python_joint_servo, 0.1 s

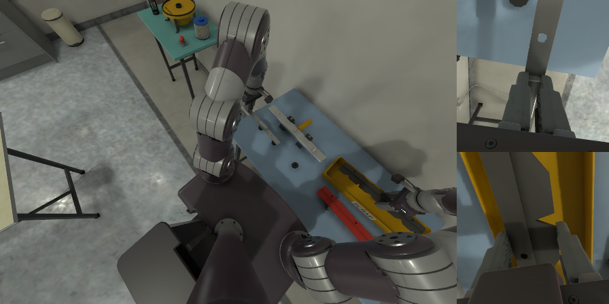R joints 24 33 27 83 6 31 64, 487 -364 74, 13 0 -99, -99 5 -13, 52. L joints 23 14 33 99 0 34 58, 392 328 114, 0 0 -100, -99 16 0, 12. Torso joints 703. Base. Camera -18 41 734, 26 28 -93, 73 -69 0
right.servo_j([0.417, 0.568, 0.477, 1.440, 0.106, 0.536, 1.112])
right.gripper.move(0.052)
left.servo_j([0.400, 0.244, 0.581, 1.722, 0.001, 0.595, 1.012])
left.gripper.move(0.012)
torso.move(0.703)
base.move(0.000, 0.000, 0.000)

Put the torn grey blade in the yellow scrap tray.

right.servo_j([0.410, 0.627, 0.470, 1.402, 0.073, 0.560, 1.148])
right.gripper.move(0.040)
left.servo_j([0.401, 0.245, 0.580, 1.720, 0.005, 0.599, 1.009])
left.gripper.move(0.000)
